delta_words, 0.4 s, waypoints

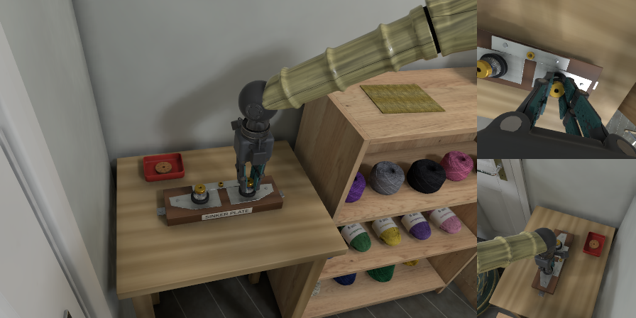R 72 609 616, 0 100 0, 97 0 25, 21. Base. Camera 1512, 5 66 75, 100 -7 0

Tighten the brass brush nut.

R down 1 cw 49 close 9 B500500500
